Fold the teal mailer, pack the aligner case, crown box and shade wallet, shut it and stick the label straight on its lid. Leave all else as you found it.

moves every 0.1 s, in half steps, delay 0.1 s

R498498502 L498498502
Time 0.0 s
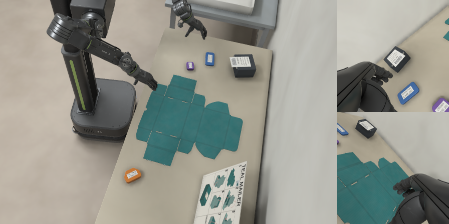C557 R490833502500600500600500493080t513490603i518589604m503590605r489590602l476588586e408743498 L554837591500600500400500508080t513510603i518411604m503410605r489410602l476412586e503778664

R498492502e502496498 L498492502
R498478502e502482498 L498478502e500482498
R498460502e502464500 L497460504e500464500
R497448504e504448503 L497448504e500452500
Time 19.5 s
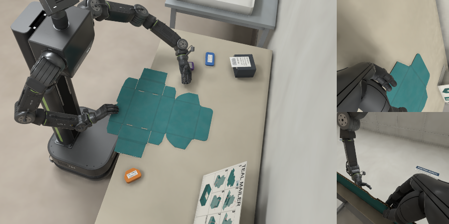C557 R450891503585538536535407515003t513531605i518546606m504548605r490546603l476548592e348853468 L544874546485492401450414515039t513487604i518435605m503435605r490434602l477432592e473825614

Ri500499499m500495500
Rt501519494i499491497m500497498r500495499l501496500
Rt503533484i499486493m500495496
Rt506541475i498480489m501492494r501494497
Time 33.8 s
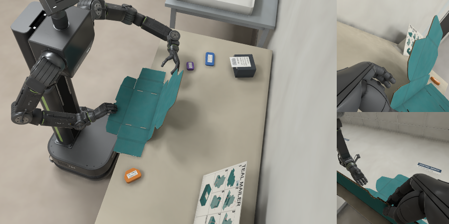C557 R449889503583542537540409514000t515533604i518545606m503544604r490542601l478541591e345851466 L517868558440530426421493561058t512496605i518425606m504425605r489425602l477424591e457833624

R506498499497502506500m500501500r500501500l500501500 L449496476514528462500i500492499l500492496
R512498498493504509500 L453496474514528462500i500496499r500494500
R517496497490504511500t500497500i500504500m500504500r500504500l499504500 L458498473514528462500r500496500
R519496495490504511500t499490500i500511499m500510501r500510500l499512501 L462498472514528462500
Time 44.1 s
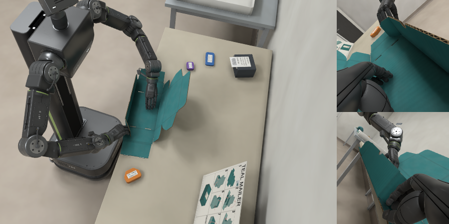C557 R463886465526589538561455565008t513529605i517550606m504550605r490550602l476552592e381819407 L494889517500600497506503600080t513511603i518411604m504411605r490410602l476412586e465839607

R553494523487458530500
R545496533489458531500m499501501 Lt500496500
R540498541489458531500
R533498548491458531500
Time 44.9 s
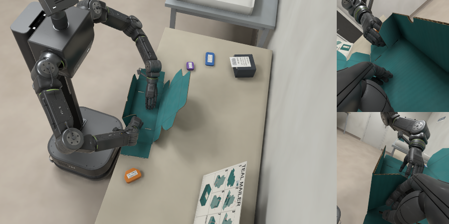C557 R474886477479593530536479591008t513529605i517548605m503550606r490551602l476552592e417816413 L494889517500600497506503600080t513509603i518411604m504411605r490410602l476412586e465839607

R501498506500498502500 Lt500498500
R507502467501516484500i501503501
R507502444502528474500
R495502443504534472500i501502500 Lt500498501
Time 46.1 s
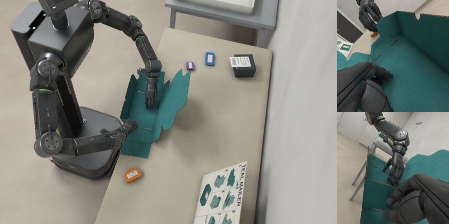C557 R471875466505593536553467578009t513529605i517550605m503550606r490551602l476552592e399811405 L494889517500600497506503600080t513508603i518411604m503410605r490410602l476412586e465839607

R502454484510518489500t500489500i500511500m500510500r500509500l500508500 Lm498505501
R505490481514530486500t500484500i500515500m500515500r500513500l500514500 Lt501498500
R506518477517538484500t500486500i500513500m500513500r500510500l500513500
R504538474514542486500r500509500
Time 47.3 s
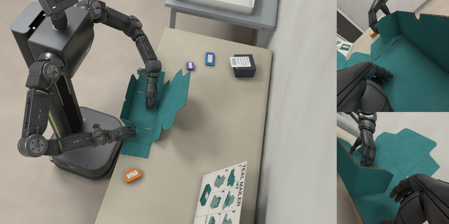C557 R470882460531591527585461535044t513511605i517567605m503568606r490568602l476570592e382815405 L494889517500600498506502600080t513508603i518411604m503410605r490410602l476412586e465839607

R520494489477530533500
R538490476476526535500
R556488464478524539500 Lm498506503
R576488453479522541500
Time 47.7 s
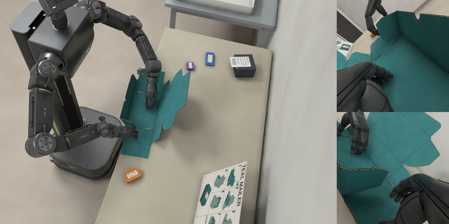C557 R473882457519598511595479523044t513511605i517568605m503568606r490568602l476570592e392809403 L494889517500600498506502600080t513508603i518411604m503410605r490410602l476412586e465839607

R594490444483522542500
R605494440485522542500 Lt501498501
R608498444489520543500
R592498458492516537500
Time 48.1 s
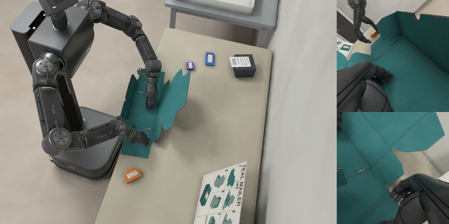C557 R487881448496600500599504511044t513511605i517568605m503568606r490568602l476570592e408804405 L494889517500600497506503600080t513508603i518411604m503411606r490410602l476412586e465839607

R558496477496510524500 Lm498505501
hold
Lt500499500
R502500500
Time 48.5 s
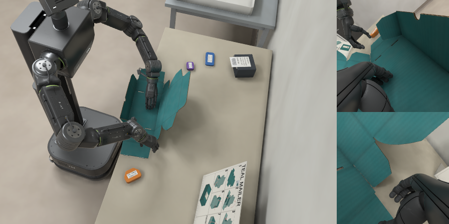C557 R496881443482598499598518506044t513511605i517568605m503568606r490568602l476570592e421801410 L494889517500600498506502600080t514508603i518411604m504411605r490410602l476412586e465839607

hold
Lm498504501
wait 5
Lt500499500m498504502
hold
hold
hold
Lm498505502
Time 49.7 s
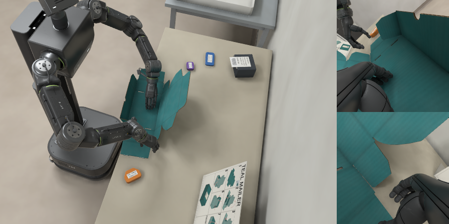C557 R496881443482598499598518505044t513511605i517568605m503568606r490568602l476570592e422801410 L494889517500600498506502600080t513508603i518411604m503410605r490410602l476412586e465839607

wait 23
R500522502e507506505 L499506504498500502500
R502542502e511516510 L501502506491500503500
R500548502500502500500e512520512 L501500506491498503500t500499500
R495536503 Lm500502501
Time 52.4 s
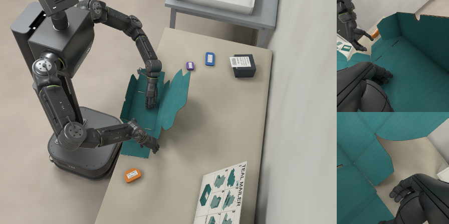C557 R496885443482598499598518505044t513511605i517568605m503568606r490568602l476570592e423802411 L494889517499600495506505600080t513508603i518411604m502414607r490410602l476412586e465839608

R483520505 Lt499499500m501497499
R471508506 L497502504496500499500m502496498
R461502506
R457502505 L498504502
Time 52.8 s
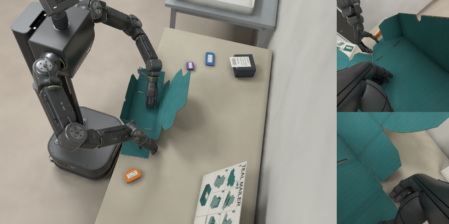C557 R494888444483598499598517505044t513511605i517568605m503568606r490568602l476570592e422804411 L494888517499600494506506600080t514507603i518411604m503412606r490410602l476412586e464839609

R454502507 Lt498500500
R456502507
R467502505
R481500503i501498500 L498500500500500500500
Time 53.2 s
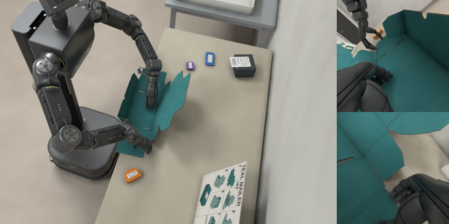C557 R487888445483599499598517505045t513511605i517569605m503568606r490568602l476570592e417804408 L494889518499600493506507600080t513508603i518411604m504411605r490410602l476412586e464839609

R498498502 L499486496506502499500
R510490500 L497468491512502500500t499491503i500502501m500503500r500503500l500502501
R512464500 L497458495507494507500t500485502i500508501m500509500r500509500l500506503
R509438507500498498500t500498500i500502500m500503500r500503500l500502500 L493458503499482518500t501484501i500512501m500513500r500511500l500509504
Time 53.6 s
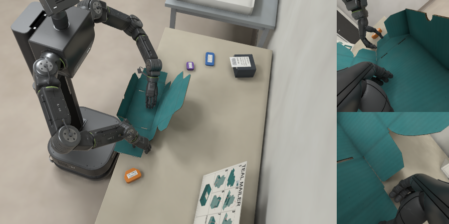C557 R487887445482598499598518505044t513511605i518567605m503568606r490568602l476570592e416804408 L494886517499600497506503600079t512504604i518412605m504412605r490412603l477413586e465839608

R499430544499490494500t500492500i500509500m500508500r500509500l500507499e503470494 L496466514492470525500t501490500i500510500m500513500r500511500
R492438588498482488500t500487500i499514500m500514500r500514500l500511497 L497470520487466530500t500492499m500512500r500511500l500505503
R499460621501478482500t500483499i500517500m501517500r500515500l500513495 L502476523487464530500t500499500i500507499m500511500r500511500l500508502
R509480637503478478500t500486498i500512499m501514499r500514500l500511495 L508480524485464530500t500498500i500510500m500505500r500510500l500510502
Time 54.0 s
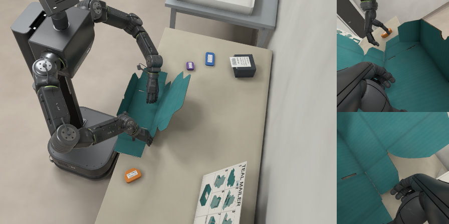C557 R487877452487599497599513510064t513501605i518578606m503578606r490579602l476579590e416800407 L493880518486599492490506599050t512489604i518425606m504428605r490426603l476422590e465838610

R506502643507482479500t500491498i500508498 L512484524485464530500t500498500i500504500m500504500r500504500
R498518643507488481500t500496499m500504500e554554545 L516484525485462530500i500505500m500502500r500503500l500505500
R487528644i500504499 L516486525485464532500t500497500i500502500
R480532643503496492500 L516486525487464532500t501487498i500508499m500504499
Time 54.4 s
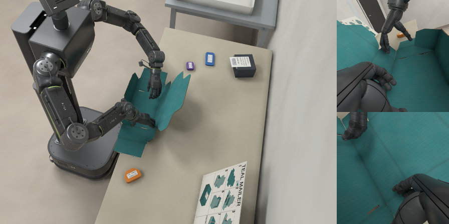C557 R489878475498600499598502520080t513489603i518586605m504590605r490590602l477587586e423806412 L495877522473594480469511594041t512487604i518433606m504434605r490433603l477432592e462837615

R474538640 L516488525487464532500t500498500i500502500m500501500
R471540631500498498500 L516488525485464530500t500503500
R477530594 L516488525485464530500i500497500
R486516552500498500500 L514486525485464530500
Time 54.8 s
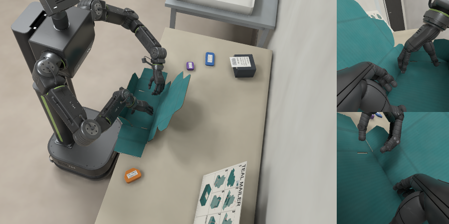C557 R485884497500600500598500521080t513489603i518589604m504590606r490590602l477587586e433817423 L498875525462586466448510585036t513484604i518436605m504435605r490434603l477433592e459837619

L513484522485464530500
L512482524487464530500
L514480528485464530500
L517476535485464530500
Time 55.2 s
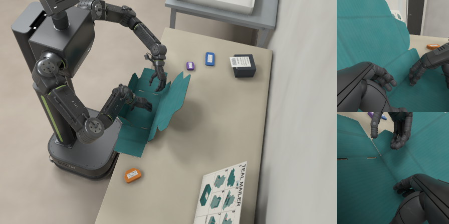C557 R484885501500600500598500522080t513489603i518589604m504590606r490590602l477587586e435821428 L500872529456576451431506572039t513487604i518434605m504435605r490434603l477433592e455836623

L525478544485464530500
L534478554485464532500
L549480562485464532500
L560484568485464532500
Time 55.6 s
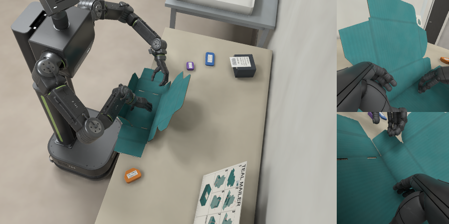C557 R484885501500600500598500522080t513489603i518589604m504590606r490590602l477587586e435821428 L504868536455563436417498556040t513487604i518434605m504435605r490434603l477433592e452834628

L570488568483466530500
L575492562483466530500
L573496548483466530500
L568496529485464532500
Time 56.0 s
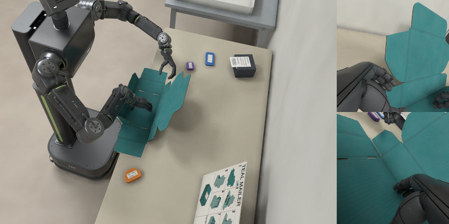C557 R484885501500600500598500522080t513489603i518589604m504590606r490590602l477587586e435821428 L516866546459549423409488540040t513487604i518434605m504435605r490434603l477433592e450832630

L557496501485464532500
L544494481485466530500
L526494476489476520500
L513496484494486511500
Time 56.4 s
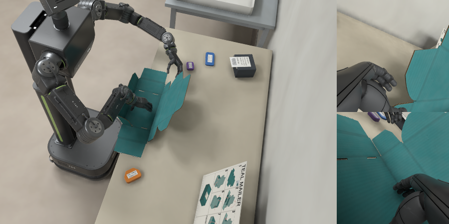C557 R484885501500600500598501522080t513489603i518589604m504590606r490590602l477587586e435821428 L526865546467535412407474524040t513487604i518434605m504435605r490434603l477433592e453834627

hold
L498498498
hold
hold
hold
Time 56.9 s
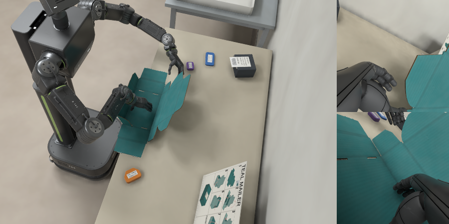C557 R484885501500600500598501522080t513489603i518589604m504590606r490590602l477587586e435821428 L527865545470532410407471521040t513487604i518434605m504435605r490434603l477433592e453834626

hold
R498500498e504492499 L496498497
hold
hold
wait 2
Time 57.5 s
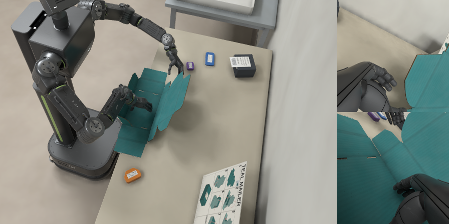C557 R484886501500600500598500522080t513489603i518589604m504590606r490590602l477587586e435820428 L527865545470532410407471521040t513487604i518434605m504435605r490434603l477433592e453834626

R498508500 L491508470
R498518500 L483518441502500502500t500499500r500501500l500501500e516510478
R498526500 L477526417t500495500i500502500m500501500e519518469
R498526500 L473530413t500498500m500502500r500503500l500503500e518520464
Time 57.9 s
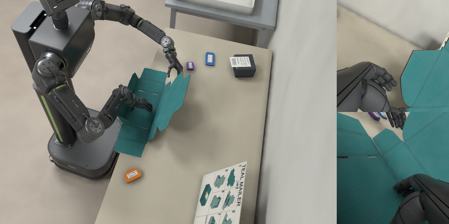C557 R484887501499600500598501522080t513489603i518589604m504590606r490590602l477587586e435820428 L526867540470532410407471521039t513486604i518434605m504435605r490434603l476433592e454835625

R498518500 L474526419t500495500i500503500m500501500r500503500
R496512499 L475524429500500500500t501485497i499508499m500504499r500505500l500505500
L481518442t500496500i500504500m500504500
L485516455t500495499i500503500m500502500
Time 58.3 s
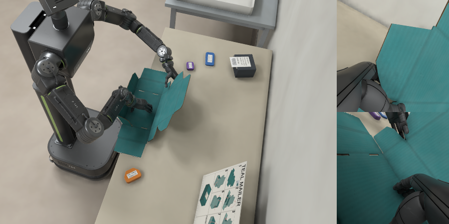C557 R484889501501600500598499522080t513489603i518589604m503590605r490590602l477587586e435822429 L522871527469532410407470521025t513476603i517440605m504438605r490439603l476437592e456838619

Rm500499501 L490510472t501486496i500508498m500505499
L494504485t500502500i500500501m499500500
R496508499499500504500 Lt500494499i500504500m500503500
Lt499510503i500498501m500501501r500504500l501503500
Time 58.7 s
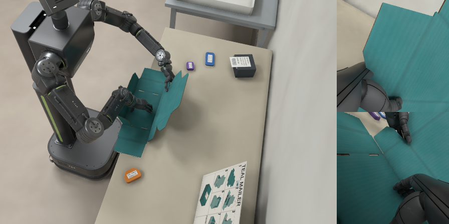C557 R484889501502600500598498522080t512489603i518589604m503590605r490590602l477587586e435822429 L520873523469532410407470521016t513472602i518444605m503441604r490440603l476439592e457840616

Lt499507502i500504500m500504501r500506500l501505500
Li500504500m500504500r500506500l500505500
Rm501498501 Lt500503500m500505500r500506500l500505500
Li500505500m500505500r500506500l500505500
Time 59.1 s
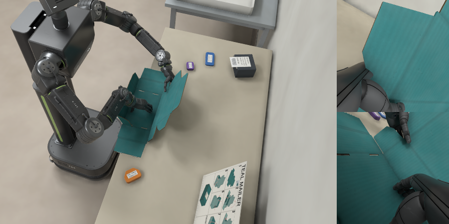C557 R484889501502600500598498522080t512489603i518589604m503590605r490590602l477587586e435822429 L520873523470532410407470521020t512479605i518447605m503445605r490446603l477444592e457840616

R498508498m501498502 Li500504500m500505500r500506500l500505500
Rt501501500 Li500504500m500505500r500506499l500505500
Li500505500m500505500r500506499l500505500
Lm500505500r500505500l500505500
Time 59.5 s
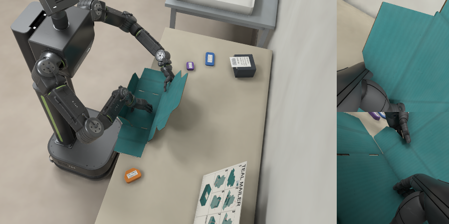C557 R484889501502600500598498522080t513490603i518589604m503590605r490590602l477587586e435822429 L520873523470532410407470521015t512479604i518452605m503451605r490453602l477450592e457840616

Li500505500m500505500l500505500
R496510499t500499500m501498501 Lt500498500i500502500m500501500l500504500
Lt501487498i500506498m500502499
Lt503474491i499512494m500506496
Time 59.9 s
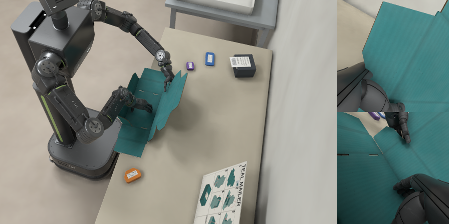C557 R484889501502600500598498522080t513489603i518589604m503590605r490590602l477587586e435822429 L520873523470532410407470521010t512478604i518456605m503456605r490457602l476455592e457840616

Lt504465483i498518490m501510495r500504500l500504500
Lt504469483i498518490
Rt499500500 Li498520489m501508496
L498498500500500498500t504470483i498521489m500509495r501506497
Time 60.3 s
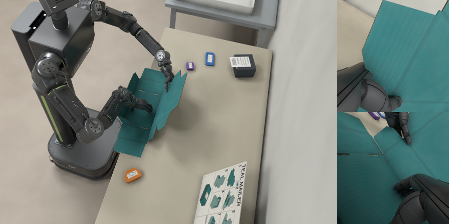C557 R484889501502600500598498521080t513489603i518589604m503590605r490590602l477587586e434822429 L520873522469532410407470521000t514468602i518458605m505459604r490460603l476459592e457840616

L490494500498500488500
L481492503496500475500
Rt500501500 L471490506493500467500
L467492505492500462500
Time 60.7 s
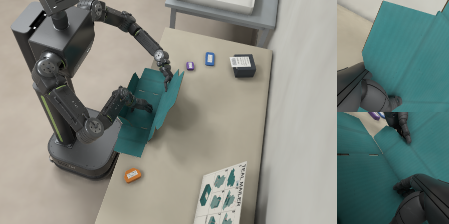C557 R484889501502600500598498521080t513489603i518589604m503590605r490590602l477587586e434822429 L519872523472533410405478521000t513469603i517459605m502460603r490461602l476460592e455841617

L465496505492500462500
L465500505492500462500
Rm501497502 L465506505492500460500
R496506499 L465510505494500463500
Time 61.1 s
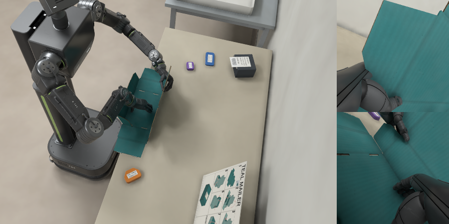C557 R484889501502600500598498521080t513489603i518589604m503590605r490590602l477587586e434822429 L514871524480533408402500522000t513469603i517459605m502460603r490461602l476460592e447845618

R496486499 L473510504496500473500
R495460495501500508500t500508502i500495501m501495501r500497500l500498501
R485426481503498519500t500510502i500489501m500490500r500491500l500493503
R471400463509496530500t500509501i500486501m499490499r500489500l500490505e494414446 L494510499
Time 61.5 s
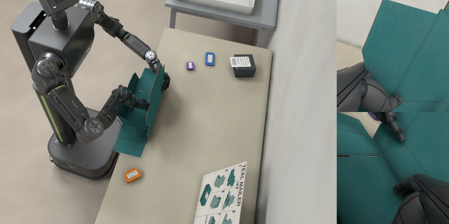C557 R484886501499600500598500521080t513493604i518586605m504587606r490588602l477585587e435821428 L511871525485533407403515521000t514469603i517459605m502460603r490461602l476460592e437851615

R460396433514498539500t500505500i500495500m499491499r500489500l500495502e469402426 Lt502470483i498521488
R454404408518500541500t500503500i500496500m500496500r500496500l500497501e442402416
R457420386522502540500t500504500m500496500r500496500
R465434373525506536500t500515500i500492500
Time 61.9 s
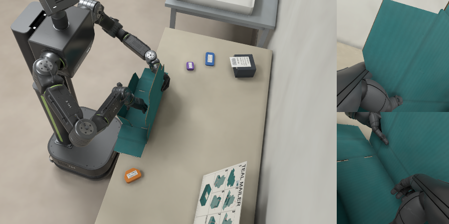C557 R477871490480598507596518523063t513501605i518576605m503577606r490577602l477577591e431808418 L511871525485533407403515521000t514469603i518459605m502460603r490461602l476460592e437851615

R479452361527510533500t500501500i500499500r500499500
R494466355532512529500t500507500i500496500m500497500r500499500
R513482352535516524500t500495500i500503500m500499500 Lt501470483m502509495
R531498353538518518500
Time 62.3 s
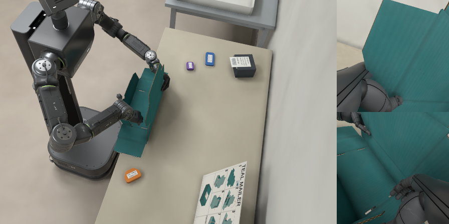C557 R473863469464590523592532522052t513508605i518572606m503574606r490575602l477576591e415798406 L511871525485533407403515521000t514469603i518459605m502460603r490461602l476460592e436851615

R554516363541520510500
R572532376542520503500
R584548404544518491500
R589562437542514480500
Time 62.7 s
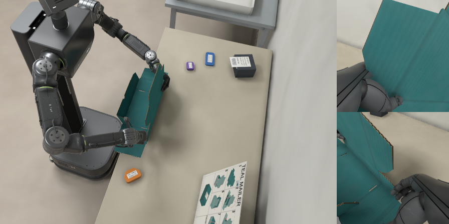C557 R482865448462580547592533520057t513504605i518574606m503574606r490575602l477576591e408800404 L511871525485534407403515521000t514469603i518459605m505460604r490461602l476460592e436851615

R581578484533508469500e546580542
R567584525524502463500 Lt500470484
R543566535513500472500
R520540525507500483500
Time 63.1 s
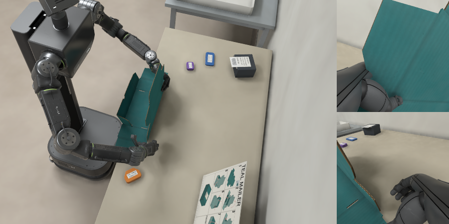C557 R496877445475574563597514521057t513504605i518574606m503574606r490575602l477576591e415812410 L511871525485534407403515521000t514469603i518459605m505460604r490461602l476460592e437851615

R506516513
hold
hold
hold
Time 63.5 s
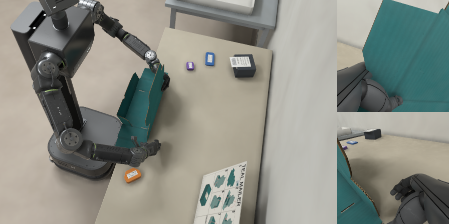C557 R497880447479574564597509521057t513504605i518574606m503574606r490575602l477576591e417817413 L511871525485534407403515521000t514469603i518459605m505460604r490461602l476460592e437851615

Re498508502
R500498502e493524507
Re486538514
Re485548520
Re484554526
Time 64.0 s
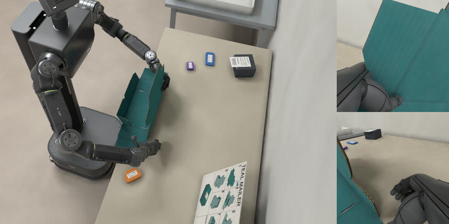C557 R498880448479574564597509522057t513504605i518574606m503574606r490575602l477576591e415820414 L511871525485534407403515521000t514469603i518459605m505460604r490461602l476460592e437851615

Re485556528
Re487558532 Lt499471484
Re490558537
Re493556541
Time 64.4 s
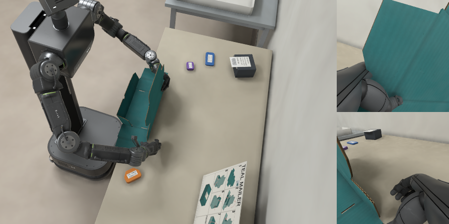C557 R498880448479574564597509522057t513504605i518574606m503574606r490575602l477576591e413828418 L511871525485533407403515521000t514469603i518459605m505460604r490461602l476460592e437851615

hold
R498502500
hold
hold
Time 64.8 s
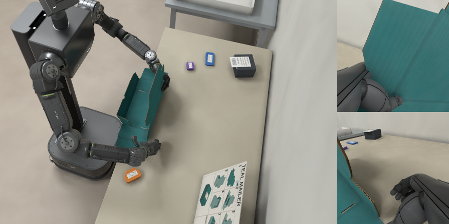C557 R497880448479574564597509521057t513504605i518574606m503574606r490575602l477576591e412835423 L511871525485533407403515521000t514469603i518459605m505460604r490461602l476460592e437851615

R500500500
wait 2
R499508518 L498510498
R497522542 L503510496
R488530551498500500500
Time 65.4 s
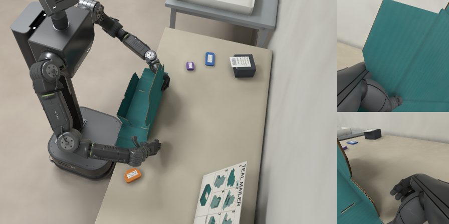C557 R498880448479574564597509521057t513504605i518574606m503574606r490575602l477576591e412836423 L511871525485533407403515521000t514469603i518459605m505460604r490461602l476460592e437851615

R473528544496496499500t500499500m500499500l500499500
R455518527493492495500t500501500r500499500
R439510513487486492500t500508500i500496500m500497499r500496500l500498501 Lt498471484i497522487m499510494r501505497
R435504512482480485500t500501500i500497500m500497500r500497500l500497500
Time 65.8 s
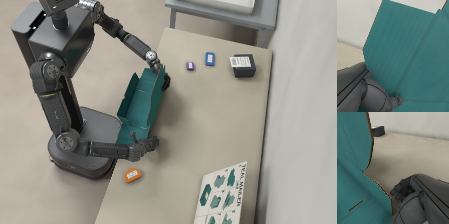C557 R494885455478575562597509523057t513504605i518574606m503573606r490575602l477575591e408838424 L511871525485533407403515521000t514469603i518459605m505460604r490461602l476460592e437851615

R441500517479478480500t500503500i500496500m500497500r500496500l500496500
R451500527479478477500t500502499i500501500m500496500r500496500l500496500
R462500535479482477500t500502500m500496500r500495500l499497500
R471500540483486477500t500503500i500501500m500495500r500495500l500496500
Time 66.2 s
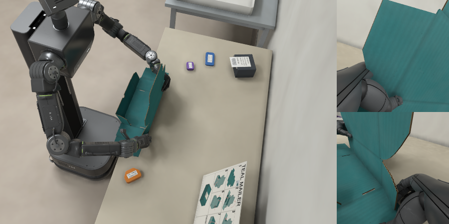C557 R485886457480584551595502533049t513508605i517572605m503569605r490570602l477571592e399838421 L511871524485533407403515521000t514469603i518459605m504460604r490461602l476460592e437851615

R479502541485490477500t500504500m500495500r500495500l500495500
R487502543489492478500i501500500m500495500r500495500l500495500
R493504541491494478500t500505500m500495500r500495500l500495500
R498504540491496480500t500504500m500495500r500495500l500495500
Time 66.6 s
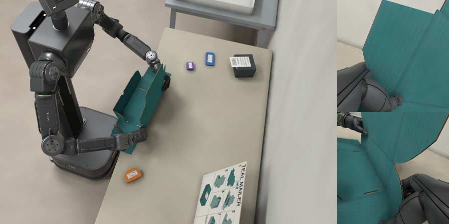C557 R481886463489590542592493539043t513512605i517573605m503563605r490564602l477565592e394838420 L511871524484533407404515522000t514469603i518459605m504460604r489461602l476460592e437851614

R502504541493496481500t500505500m500495500r500495500l500496500
R504502539494496485500t500504500m500495500r500495500l500495500 Lt497471484l502502499
R508502538498496488500t500505500m500496500r500495500l500495500
R512500536501496492500t500504500r500495500l500495500
